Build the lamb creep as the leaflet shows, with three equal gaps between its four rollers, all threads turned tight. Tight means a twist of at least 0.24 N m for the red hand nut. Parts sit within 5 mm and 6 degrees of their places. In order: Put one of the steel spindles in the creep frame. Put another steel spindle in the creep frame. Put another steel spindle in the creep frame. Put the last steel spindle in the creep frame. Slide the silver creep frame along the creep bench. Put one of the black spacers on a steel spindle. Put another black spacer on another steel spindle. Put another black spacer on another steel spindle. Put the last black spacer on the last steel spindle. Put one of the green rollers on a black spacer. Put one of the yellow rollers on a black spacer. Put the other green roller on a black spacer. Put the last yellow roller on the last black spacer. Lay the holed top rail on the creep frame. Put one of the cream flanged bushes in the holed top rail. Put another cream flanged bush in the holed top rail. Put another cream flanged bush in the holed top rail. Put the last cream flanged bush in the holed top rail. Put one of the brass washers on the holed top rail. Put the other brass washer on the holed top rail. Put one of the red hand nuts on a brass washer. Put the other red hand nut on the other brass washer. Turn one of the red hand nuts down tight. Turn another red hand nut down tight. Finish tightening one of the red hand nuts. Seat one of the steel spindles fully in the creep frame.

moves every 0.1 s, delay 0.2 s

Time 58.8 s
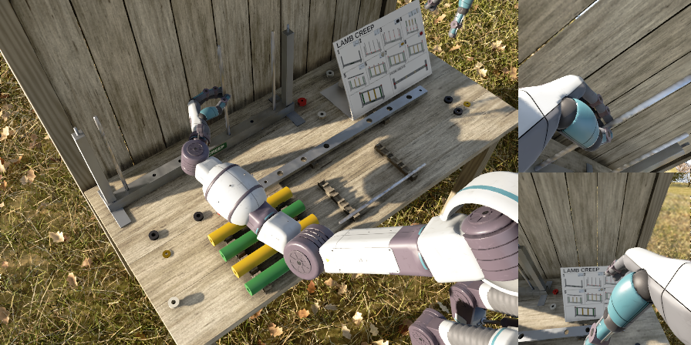C553 R632724559455588488475500597119t521486652i530630654m506630654e775703514 L465770533570500571571502430006t521457653i533430654m508430655e529785397

L501503501
L499504500
L498504500500500499500
L499505500
L500505499
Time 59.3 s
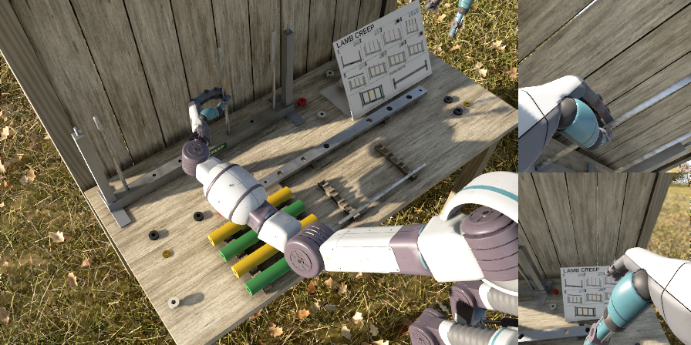C553 R632724559455588488475500597119t521486652i530630654m506630654e775703514 L465771533570500571571502430006t521457653i533430654m508430655e529785399

L500504499499500500500
L500504500
L500504500
L500505500
L500505500
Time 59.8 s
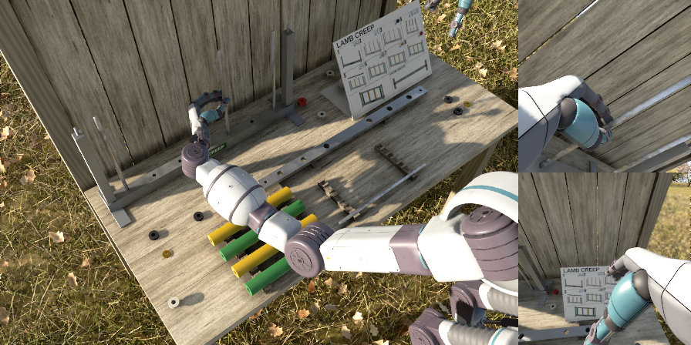C553 R632724559455588488475500597119t521486652i530630654m506630654e775703514 L464774533570500571571501430006t521457653i533430654m508430655e529785399

L500505500
L500504500
L501504499
L501504500
L500505500
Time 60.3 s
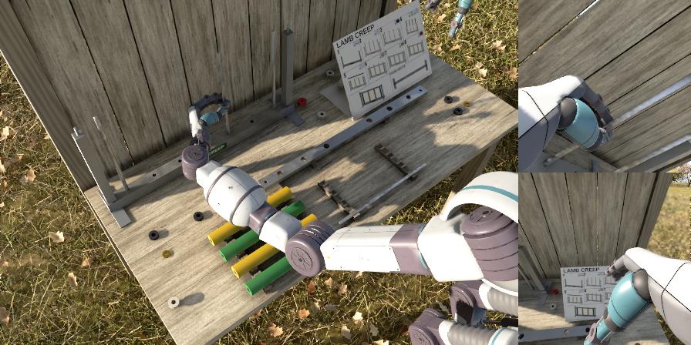C553 R632724559455588488475500597119t521486652i530630654m506630654e775703514 L464777533570500571571501430006t521457653i533430654m508430655e530786399

L500504500
L500505500
L501505500
hold
hold
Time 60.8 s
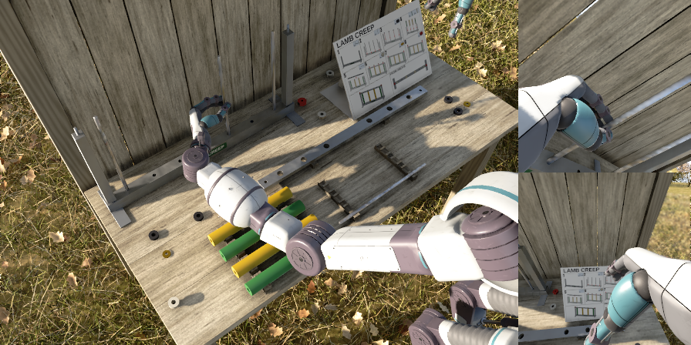C553 R632724559455588488475500597119t521486652i530630654m506630654e775703514 L464780533570500571571501430006t521457653i533430654m508430655e530786400

hold
L500500500
hold
hold
hold
L500499500
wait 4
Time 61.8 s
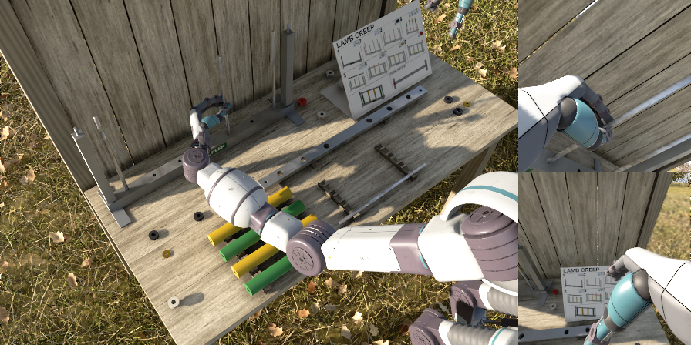C553 R632724559455588488475500597119t521486652i530630654m506630654e775703514 L464779533570500571571501430006t521457653i533430654m508430655e530786400

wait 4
L500501500t501490497i499505498m500505498
L500502500t500499500i500501500m500501500
L500503500t500501500i500499500m500499500
hold
Lt500500499i500499500m500499500
Lt500501500i500499500m500499500
Lt500504500i500495500m500495500
Lt500509500i500490500m500490499
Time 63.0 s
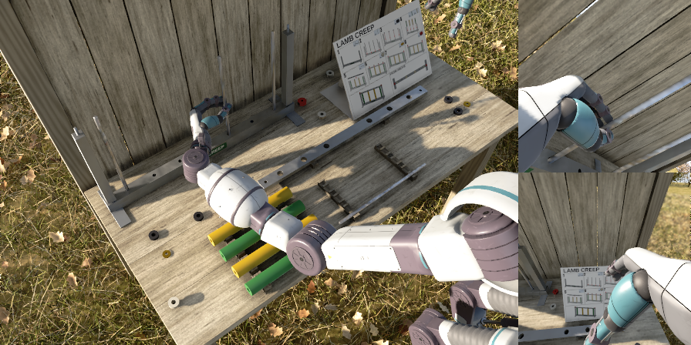C553 R632724559455588488475500597119t521486652i530630654m506630654e775703514 L464780533570500571571501430011t521459653i533428655m509428655e530786400

Lm500490500
Lt500504500m500494500
hold
hold
Lt500499500
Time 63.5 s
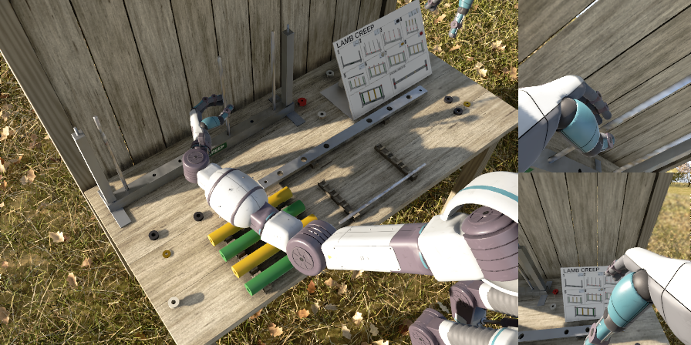C553 R632724559454588488475500597119t521486652i530630654m506630654e775703514 L464780533570500571571501430029t521467653i533418655m509418655e530786400

hold
L499500500
L499500499
L497499494500500501500
L493499485499500502500
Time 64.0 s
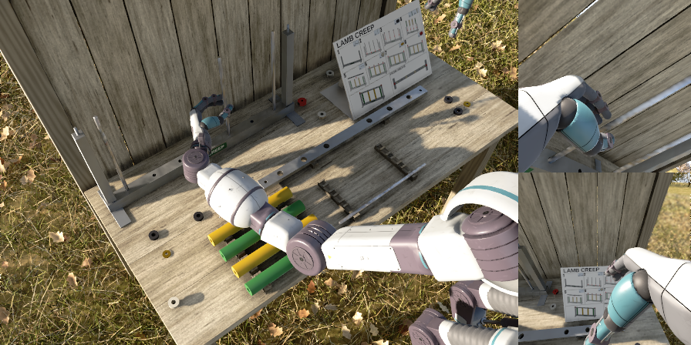C553 R632724559454588488475500597119t521486652i530630654m506630654e775703514 L464780533570500571571501430028t521467653i533418655m509418655e530786400

L500498478495501506500
L522496479490501511500
L545494483487502516500
L561493485485503518500
L574493488483505520500i500514498
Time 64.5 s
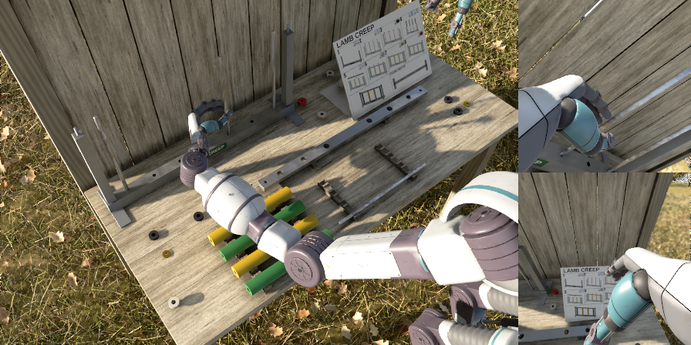C553 R632724559455588488475500597119t521486652i530630654m506630654e775703514 L468780525569515571571502430031t521466653i534412656m509418655e529791384

L583495489483506520500i499527497
L582498487483507520500i498533495
L577503483484507518500i497535494
L573509480484506517500i497535493
L571514477485506516500i497533492
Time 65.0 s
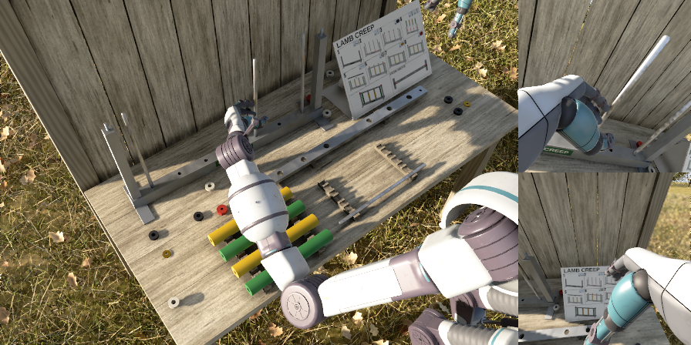C553 R633724559454588488475500597119t521486652i530630654m506630654e775703514 L505779516556560557568505427035t521466653i535405656m509418655e525791362

L570514475485506515500i496531491
L570516473485505514500i496528491
L571518472486505514500i496529490
L570519471486506513500i498517495
L561517471487504513500i501486505
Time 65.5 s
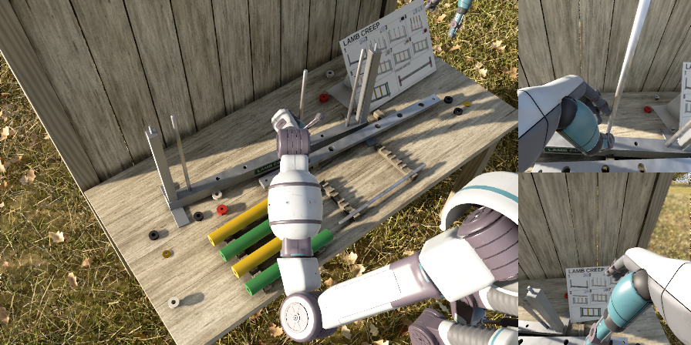C553 R632724559455588488475500597119t521486652i530630654m506630654e775703514 L535787504541582540565505424022t521466653i532431651m509418655e527793355

L558519471488503512500i502480507e506505507
L558520471488503512500i502484505e508508511
L559519471488503512500e512511517
L560520471488502513500e517514522
L560520471488502513500i500499500e520516527
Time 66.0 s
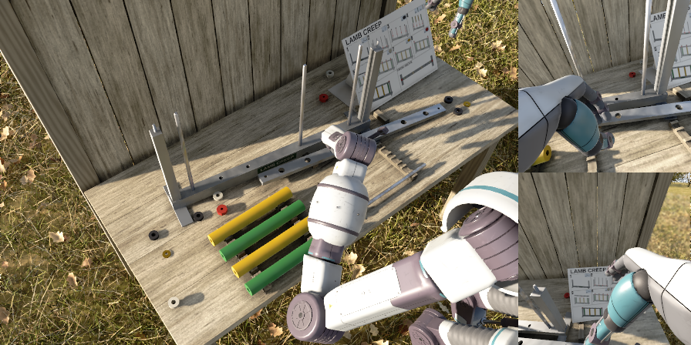C553 R632724559455588488475500597119t521486652i530630654m506630654e775703514 L569798486519596519560503420027t521466653i533419654m509418655e532797358

L557521472488502512500e523517528
L545523477490502509500e521515521
L531525485493501507500e517511511
L516524492e510507502
L506519497497500501500e505504496
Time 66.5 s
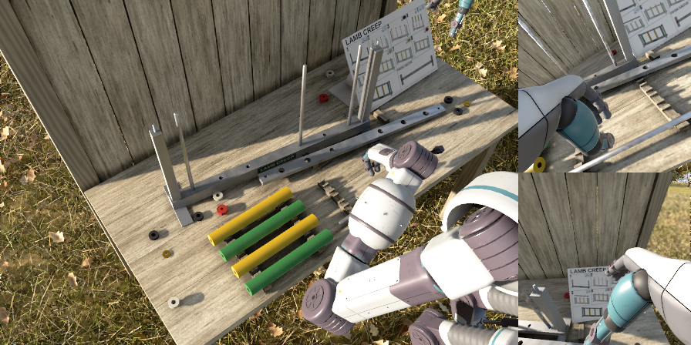C553 R632724559455588488475500597119t521486652i530630654m506630654e775703514 L593810473501600503558502418028t521466653i534418654m509418655e542805367

L501512499
hold
L500501500
hold
hold
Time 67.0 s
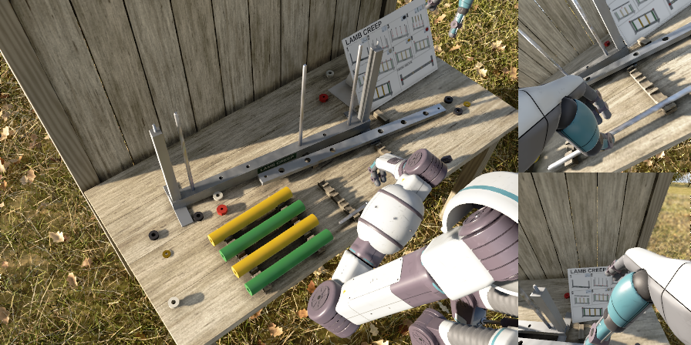C553 R632724559454588488475500597119t521486652i530630654m506630654e775703514 L594815472500600500558500418028t521466653i534418654m509418655e543806366

hold
hold
L499501500
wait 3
L500506500m500501500
L500512500t500495499i500502499m500503499
L500520500t500499500i500501500m500501500
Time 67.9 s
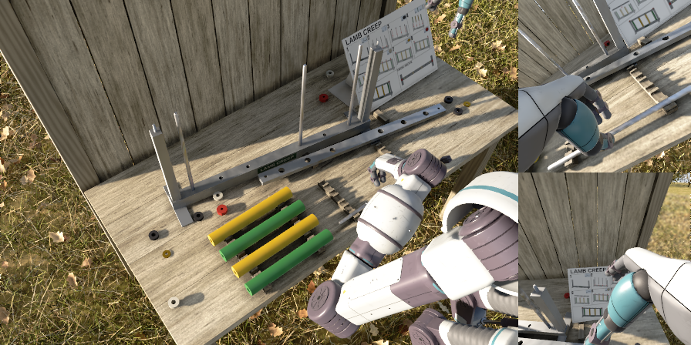C553 R632724559454588488475500597119t521486652i530630654m506630654e775703514 L594816472500600500558500418028t521466653i534418654m509418655e543806365

L500524499t500496499i500502500m500502499
L500521499t501491498i499504499m500505498e499500489
L500513500t500501501i500500501m500499500
L500506501501500500500t500499500i500501500m500501500
L501503500t499506502i501498501m500497502
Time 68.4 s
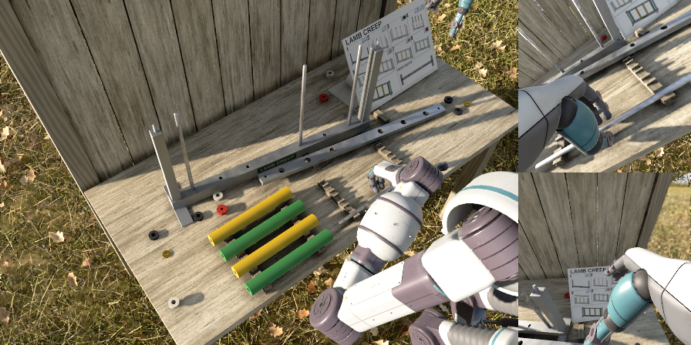C553 R632724559454588488475500597119t521486652i530630654m506630654e775703514 L594825472500600500558500418017t522460652i533422654m509422653e544806361

Lm500498501
Li500498500
Lt500503501i500499500
Lt500504501
Lt500500501i500502500m500502500
L500498499t500496500i500505500m500505500
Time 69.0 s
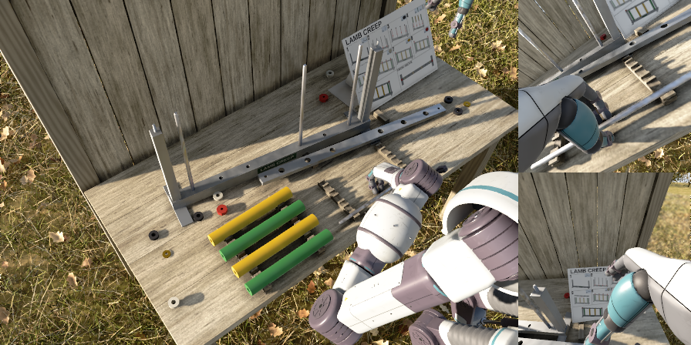C553 R632724559454588488475500597119t521486652i530630654m506630654e775703514 L594826472500600501558500418024t521463653i534419655m509419655e544806360

L500494499t500495500m500505500
Lt500494500i500505500m500506500
Lt500495500i500505500m500506500
Lt500495500i500505500m500506500
Lt500499500i500505500m500506500
Lt500498499i500501500m500502499
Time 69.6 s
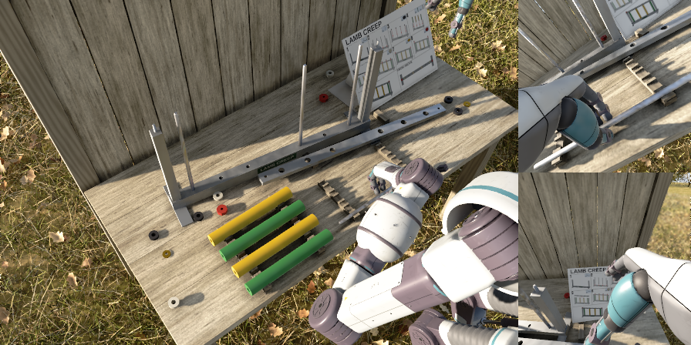C553 R632724559454588488475500597119t521486652i530630654m506630654e775703514 L594825472500600501558500418010t521457654i534426655m509427655e544806360

Lt500494498i499502499m500502498
Lt501489496i499502498m500503497
Lt501489497i499504499m500504498
Li499504499m500505498
hold
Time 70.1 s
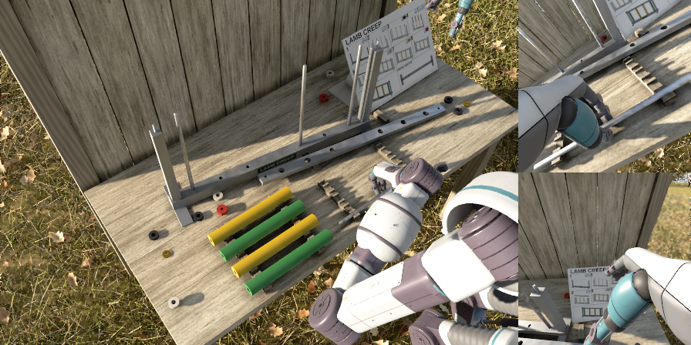C553 R632724559454588488475500597119t521486652i530630654m506630654e775703514 L594825472500600501558500418007t522456653i533428655m509428655e544806360

L500499501t501488497i499505498m499506498
L500498501t502482494i499508497m499509496
L500494500t502480493i499509497
L499484500t502479493i499509497m499510496
L496473502501499500500
L485460506503498500500m499510495e490492515
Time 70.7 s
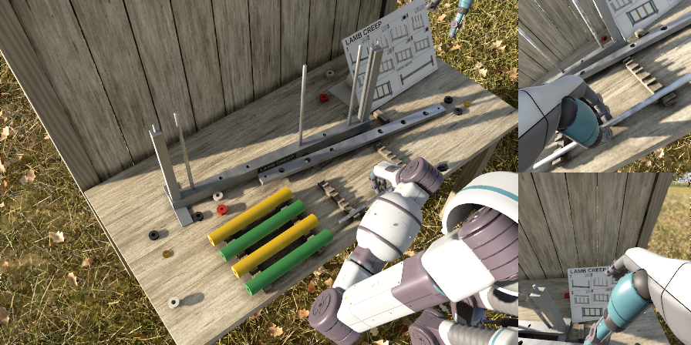C553 R632724559455588488475500597119t521486652i530630654m506630654e775703514 L594822472500600501558500418006t522455653i534428655m509429655e544806361

L472451510506496499500e483487513
L457453515509493499500e479484503
L449462518511492498500e479485493
L445468520512491498500e480484487
L444470520512491498500e482486486
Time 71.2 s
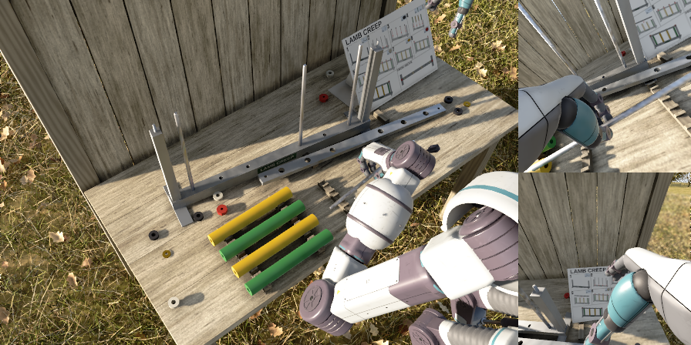C553 R632724559454588488475500597119t521486652i530630654m506630654e775703514 L578801478502599513565509424006t522455653i534428655m509429654e536800364

L443470520513491498500e484486487
L444472520513491498500e486488489
L443471521513491499500e488489492
L443471521513491499500e491490494
L444471520513491499500e492492496
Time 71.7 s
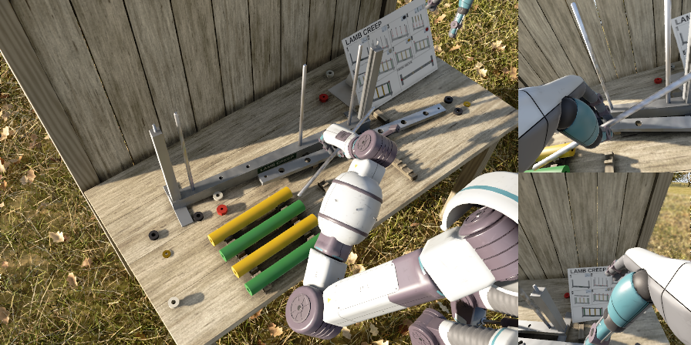C553 R632724559454588488475500597119t521486652i530630654m506630654e775703514 L546784491502593536577522440006t522455653i534428655m509429654e528793359

L444472519513491499500e494494499
L443473519514490498500e496496500
L442474518514490498500e498498501
L442475516515489498500e500500503
L441477514516489498500e502502504
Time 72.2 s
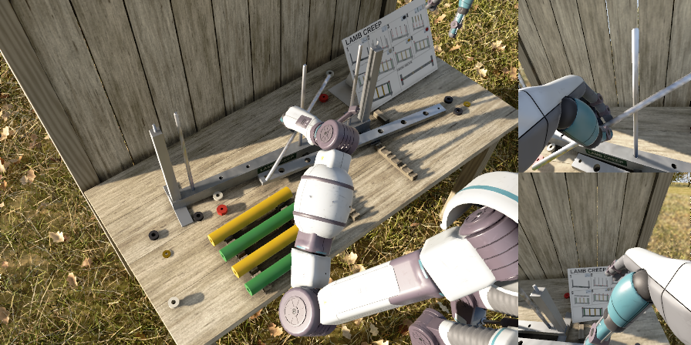C553 R632724559454588488475500597119t521486652i530630654m506630654e775703514 L519771501499584555586529458006t522455653i534429654m509429654e524790358

L439478513516488498500e504504506
L438480511517487498500t508479493i499502499m499515494e507507509
L438483509518486498500t510479493m498517493e510510511
L437487506518485498500e513513513
L437489502520485497500i500504499e517515516
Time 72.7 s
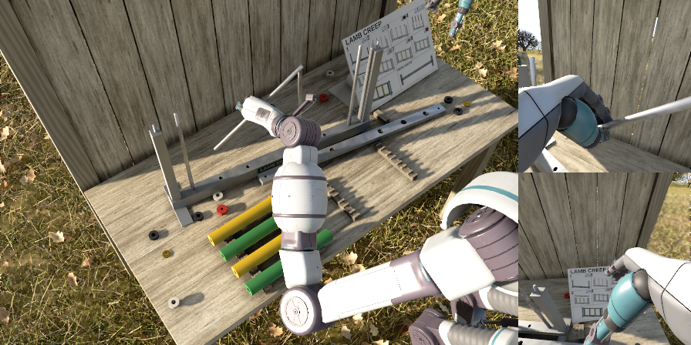C553 R632724559455588488475500597119t521486652i530630654m506630654e775703514 L484758508487563577594533488000t522451652i533432653m509429655e526792362

L437493497521484497500t500489496i499507498m500504498e521518518
L439499493521484497500e527522521
L440505489522483497500e531523526
L442509486522483497500t500489496m500503499e534522530
L443510484522483497500e535519537
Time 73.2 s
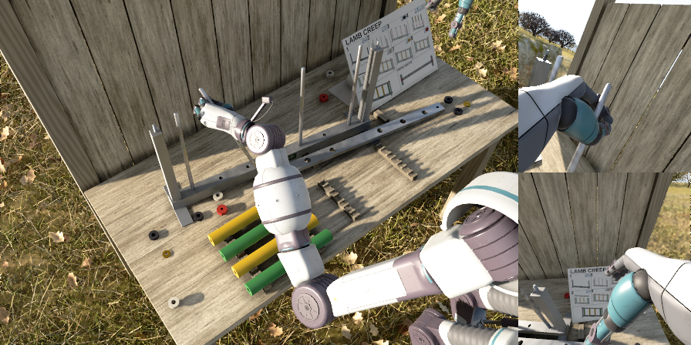C553 R632724559454588488475500597119t521486652i530630654m506630654e775703514 L453754506470536589594525521000t523445651i533432654m508437651e536800371

L443511486522483497500e533513547
L441512491522483497500i499508497e529505557
L436516503519486497500t500489495e507488552
L439516518515491497500e486473544
L453510527510494498500e478468536
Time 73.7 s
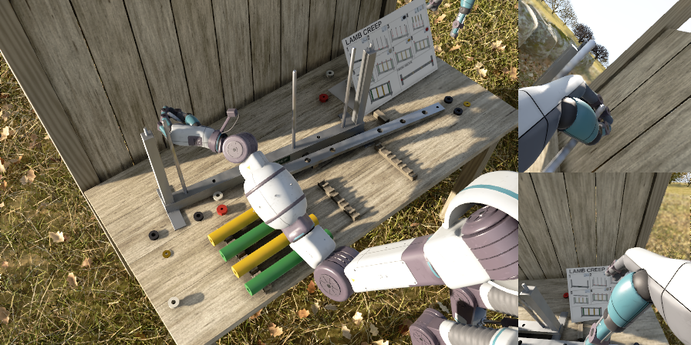C553 R633724560454588488475500597119t521486652i530630654m506630654e775703514 L422757501446505584584506553000t523444651i533432654m508437652e548803395

L470506529e482471531
L487502519
hold
Lt498507503i500499501m501497503
Lt498504503i500502501m501499503
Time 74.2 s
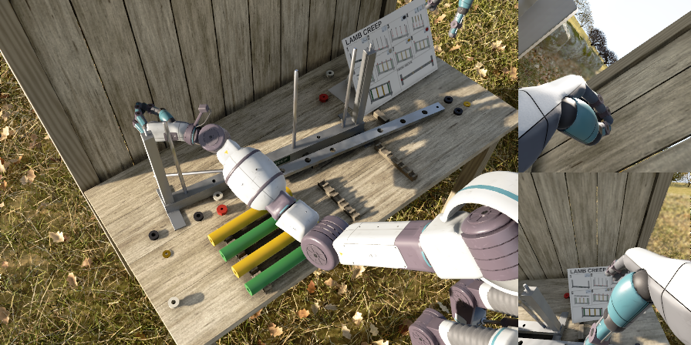C553 R633724560454588488475500597119t521486652i530630654m506630654e775703514 L407759511442499582582500558000t523444650i533432654m509437652e541792407

hold
Lt499501500i500501500m500501500
Lt500494498i499504499m499503498
L500500500t500497499i500502499m499502499
hold
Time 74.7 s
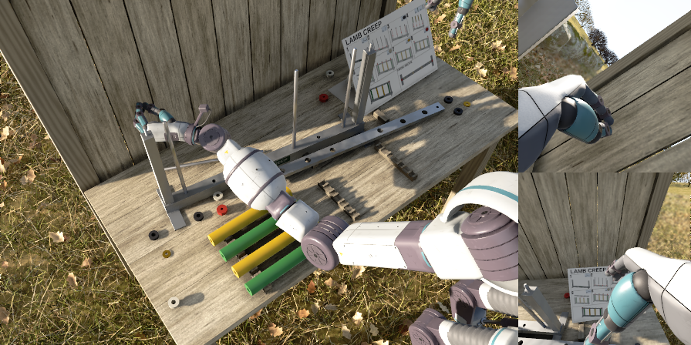C553 R632724559454588488475500597119t521486652i530630654m506630654e775703514 L407759511442499582582500558000t522448653i533433655m509436654e541792407

hold
hold
hold
hold
hold
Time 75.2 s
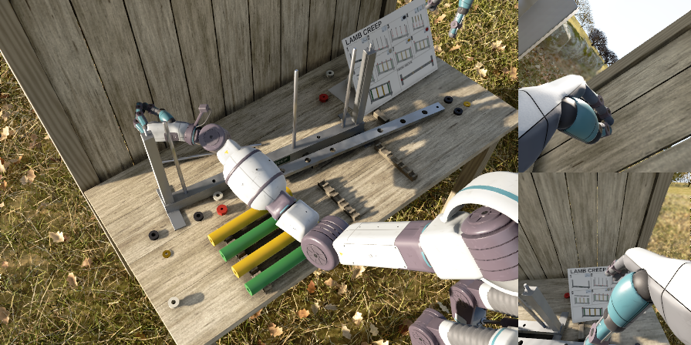C553 R632724559454588488475500597119t521486652i530630654m506630654e775703514 L407759511442499582582500558000t522448653i534434654m509436654e541792407

hold
hold
hold
hold
hold
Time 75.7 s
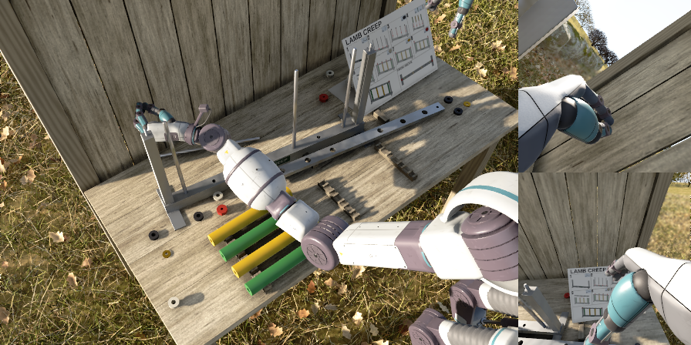C553 R632724559454588488475500597119t521486652i530630654m506630654e775703514 L407760511442499581582500558000t522448653i534434654m509436654e541792407

hold
hold
hold
hold
hold
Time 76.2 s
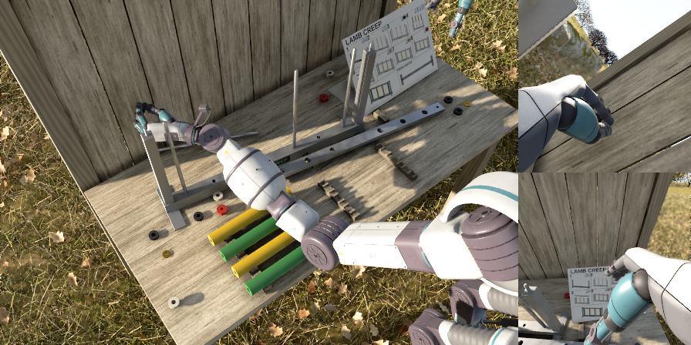C553 R632724559454588488475500597119t521486652i530630654m506630654e775703514 L407760511442499581582500558000t522448653i534434654m509436654e541792407

hold
hold
hold
hold
hold
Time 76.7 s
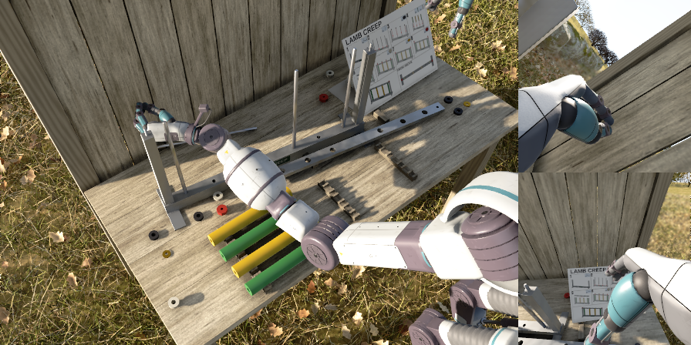C553 R632724559454588488475500597119t521486652i530630654m506630654e775703514 L407759511442499581582500558000t522448653i534434654m509436654e541792407

hold
hold
hold
hold
Lt499506502i501491503m500505496
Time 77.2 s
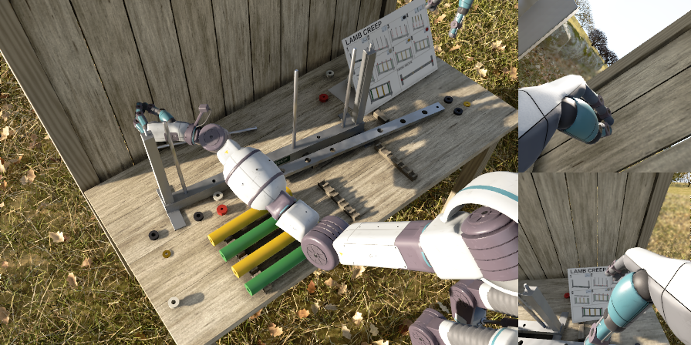C553 R632724559454588488475500597119t521486652i530630654m506630654e775703514 L407759511442499581582500558000t522448653i534434654m509436654e541792407

Lt499525504i499472505m498514479
Lt497549502i493453502m499515457
Lt499555498i488450497m499506449
Lt501541496i490466495m501496462
Lt501523496i493481495m502494482
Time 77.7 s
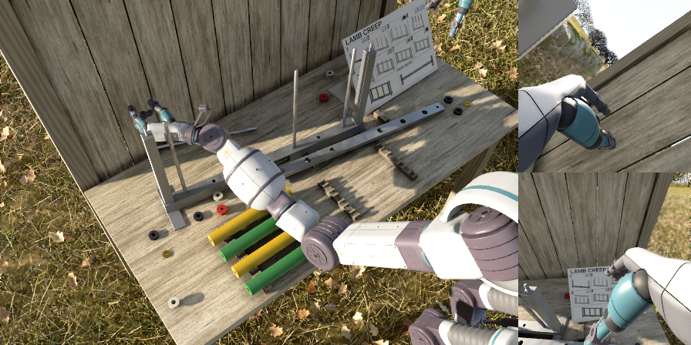C553 R632724559454588488475500597119t521486652i530630654m506630654e775703514 L407759511442499581582500558050t520491656i528389658m507452612e541792407

Lm501497494
Lt500504499
hold
hold
L503502501497502501500t500494502i500503501
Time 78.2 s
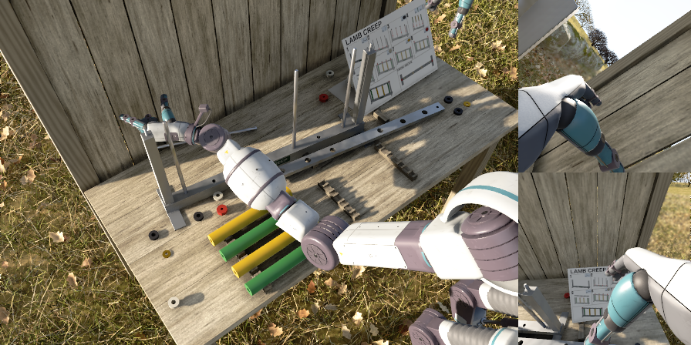C553 R632724559454588488475500597119t521486652i530630654m506630654e775703514 L407760511442499581582500558084t521514652i522372653m508446593e541792407

L507505502494504503500t500490501i500506501
L512509504490506504500t500488501i500509501
L516511506488507505500t500489500i500510500
L519512508486508506500i500510500
L519511508486509506500i500510500
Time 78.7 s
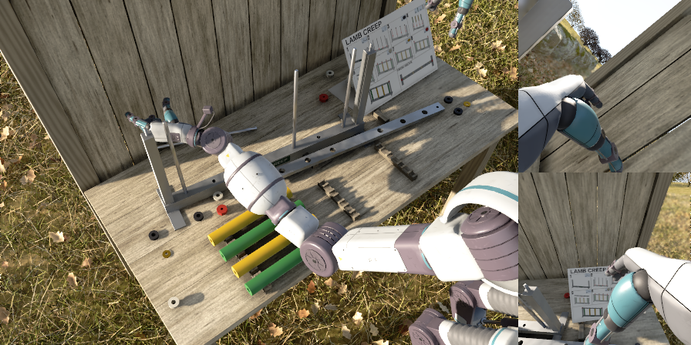C553 R632724559454588488475500597119t521486652i530630654m506630654e775703514 L413764513449508585586513550064t521499656i522384655m508446593e539794401

L518512508486509505500t500499498i500511499
L518511508486509505500t500495499i500511493e483496472
L518512508486509505500t500492500i501511488e481494472
L518512508485509506500t500491499i502509484e481492474
L518512509485509506500t501490493i503509487e481490476
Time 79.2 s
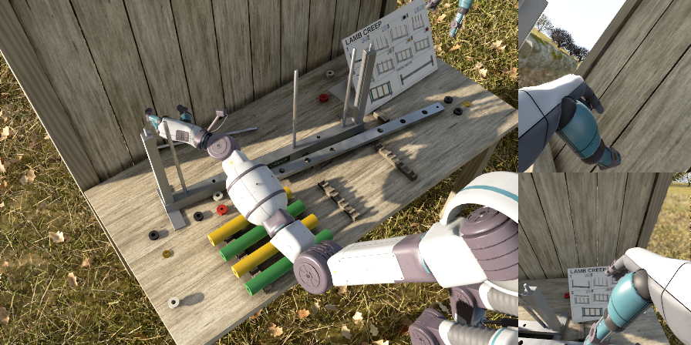C553 R632724559454588488475500597119t521486652i530630654m506630654e775703514 L423771518460526588589532531047t521492653i522403645m508446593e533794388

L518511509485509506500t502488485i502509493e480486477
L517513508485509505500t502489481i501510497
L515512508485509505500t501491486i501510499
L513512508485510505500t501492494i501506500
L511512508485510506500t500491499i500505500
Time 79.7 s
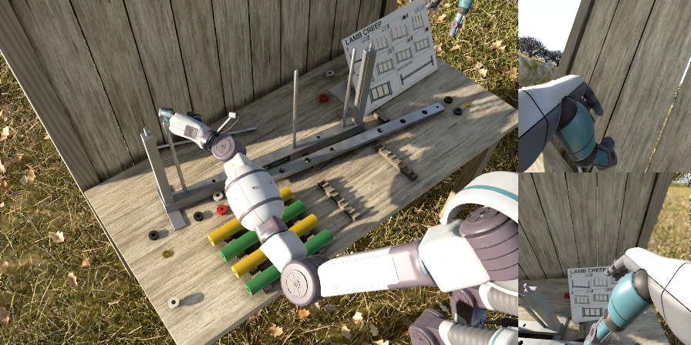C553 R632724559454588488475500597119t521486652i530630654m506630654e775703514 L432778522469546583588547507023t524475634i526418635m508446593e524788377

L508513507484509506500t500492500i500503500
L506513508484509505500t500494500
L504513507484509505500t500498500
L504513507485510505500t500498500i500501500e477468497
L503513507485510505500t500497500e478467500
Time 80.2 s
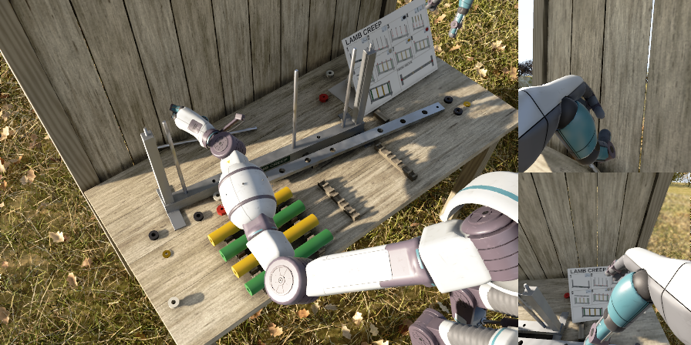C553 R632724559454588488475500597119t521486652i530630654m506630654e775703514 L436787526475565572581554480012t524466634i526421635m508446593e514776373

L501513507485509506500t500500499e480467503
L502513507484509506500t500498499i500503499m500500498e483468506
L502513507484509505500t500499500i500501500m500499500
L503513508485509505500t500499500i500501500
L502514507485509505500t501495498i501504498m500500498
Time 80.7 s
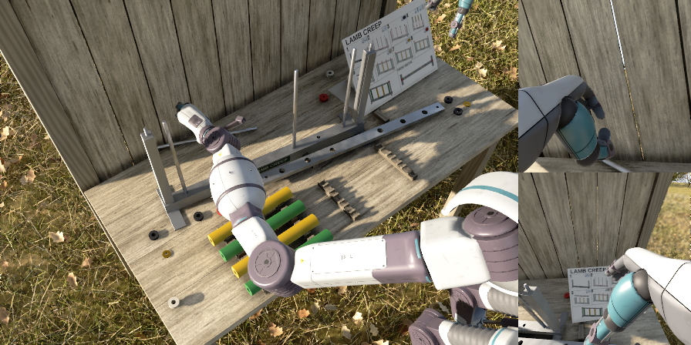C553 R632724559455588488475500597119t521486652i530630654m506630654e775703514 L437794529477578558571554455009t524464633i526423635m508446592e505761376

L502514507484509506500t500498500i500499500m500500501
L502513507484509506500m500500501
L503514508484509505500
L503514508485509505500
L504514508485509505500
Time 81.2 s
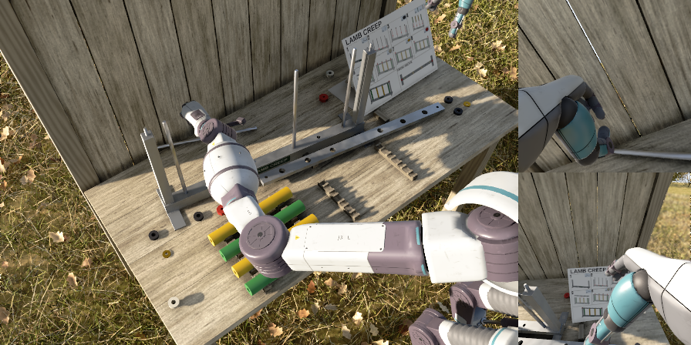C553 R632724559455588488475500597119t521486652i530630654m506630654e775703514 L438802531476589538557545431007t524461633i526422635m508445593e501747384

L504515507484508506500
L503514508484508506500e502478528
L504515508485509505500
L503514508485509505500
L503515508484508506500
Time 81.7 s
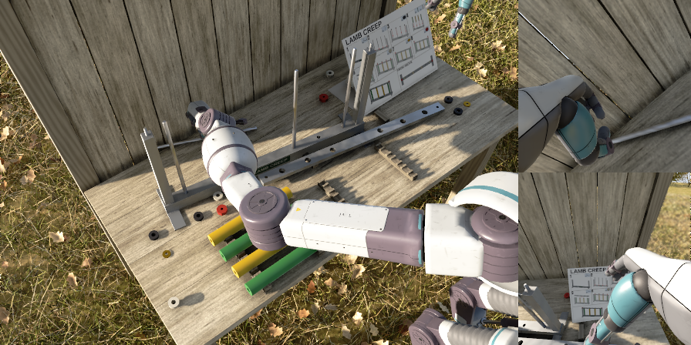C553 R632724559455588488475500597119t521486652i530630654m506630654e775703514 L440811535470594515539527412007t524461633i526422635m508445593e501737397

L503515508484508506500
L504515508485508506500
L503512507487508505500
L503510505490506504500
L501508503493504503500
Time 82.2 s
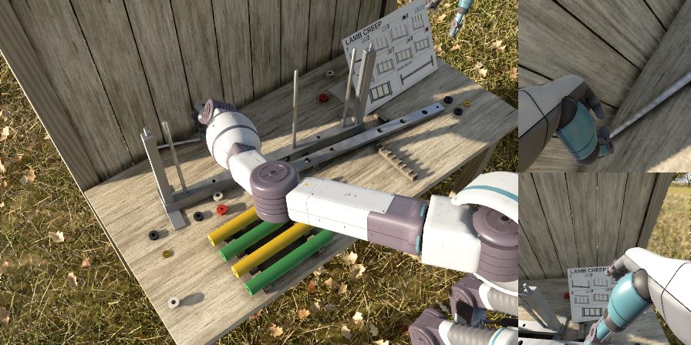C553 R632724559455588488475500597119t521486652i530630654m506630654e775703514 L440818538461592496524506403007t524461633i526422635m508445593e507735413

L501505502495502502500
L501503501
hold
L500500499500500500500
hold
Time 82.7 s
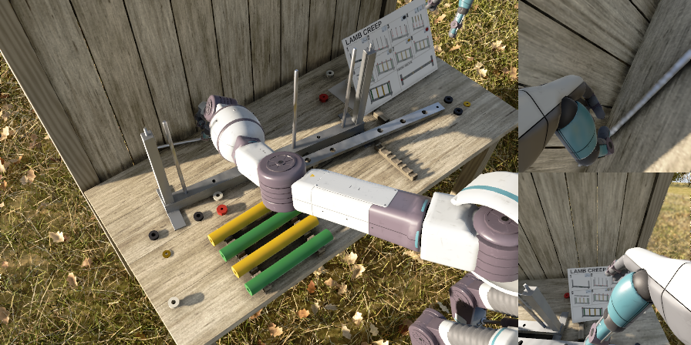C553 R632724559455588488475500597119t521486652i530630654m506630654e775703514 L441820538459591491522501402007t524461633i526422635m508445593e510736418

L500501500
L500508500
L500515501
L500519501
L500519501
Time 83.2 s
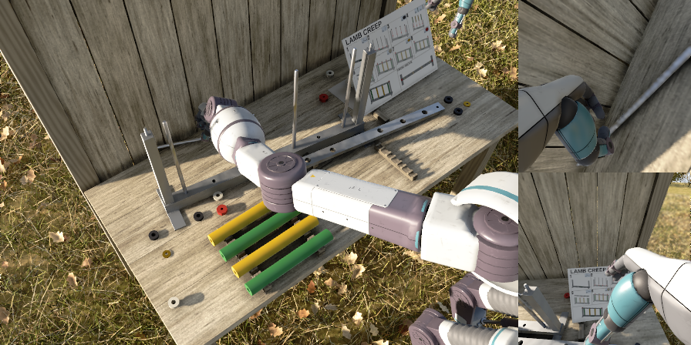C553 R632724559455588488475500597119t521486652i530630654m506630654e775703514 L441824538459591491522500402007t524461633i526422635m508445593e511738419

L500516500
L500511499
L500505500
hold
hold
